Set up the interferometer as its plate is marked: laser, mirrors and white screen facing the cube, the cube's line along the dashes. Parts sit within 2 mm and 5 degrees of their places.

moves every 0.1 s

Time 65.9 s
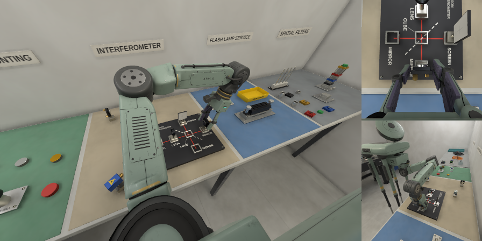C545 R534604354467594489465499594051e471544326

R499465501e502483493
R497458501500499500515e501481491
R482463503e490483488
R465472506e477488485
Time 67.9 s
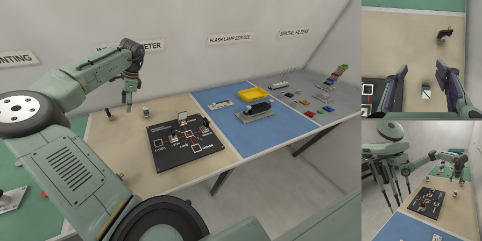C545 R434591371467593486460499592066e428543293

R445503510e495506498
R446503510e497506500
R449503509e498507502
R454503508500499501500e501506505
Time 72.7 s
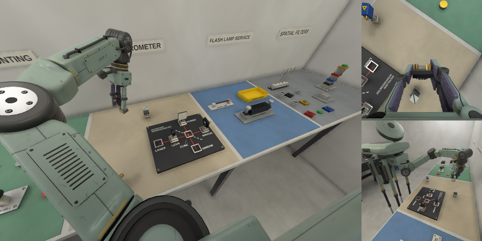C545 R436583361479593470416498554039e430538292

R551500478499486499500e501492494
R549500478499487499500e502492496
R550500478500487499500e503492496
R550500478500486499500e504491497
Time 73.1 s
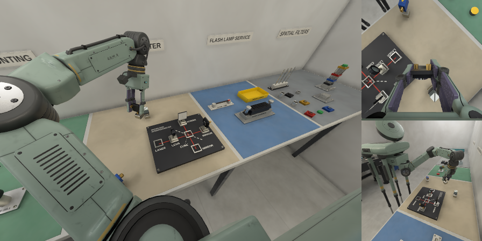C545 R457583352485593467407498537039e431534289

R551500479499486499500e502498501
R551500478499487499500e500504504
R550501479500487499500e499509507
R551500478500486499500e500510509
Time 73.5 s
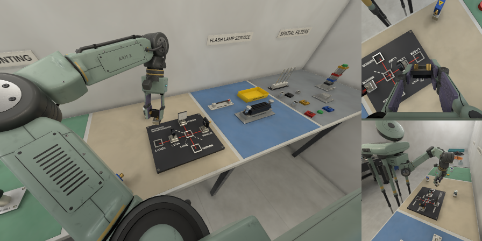C545 R479583342492593465402498517039e432534291

R550500478499486499500e500514513
R550500479499487499500e503510513
R551500479500487499500e505510515
R552500478500486499500e506513518
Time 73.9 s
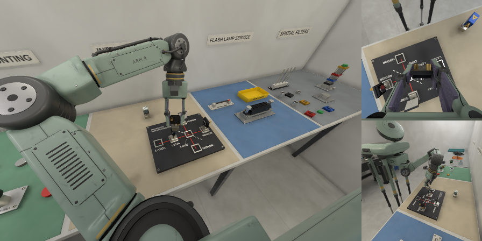C545 R500583333499593464400498498039e433538296

R551502478500486499500e508512519
R544513481499485499500e506515517
R538525484499484499500e502520515
R523534491500486499500e496520508
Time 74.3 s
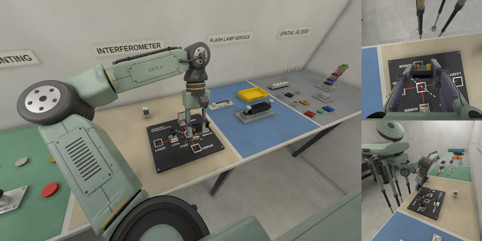C545 R517587326506593464402498479039e436544304

R508536497500489499500e492516501
R501530499500493499500
R500520500
R500510500
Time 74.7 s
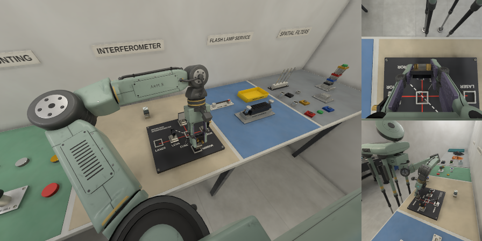C545 R521601324511593465406499465039e434550305

R500503500
hold
hold
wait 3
R499504499
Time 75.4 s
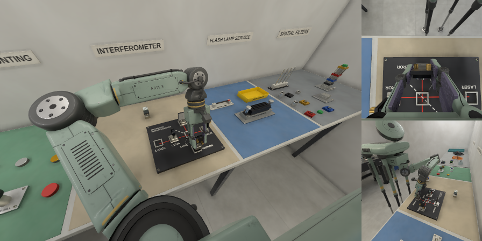C545 R521603324511593465406499466039e433550305

R498509499
R499510499
R500509500
R500505500
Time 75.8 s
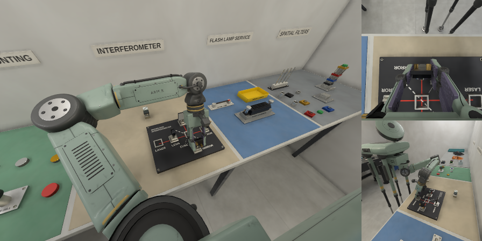C545 R521607324511593465406499465039e433552305

hold
hold
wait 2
R500500500500500500513
hold
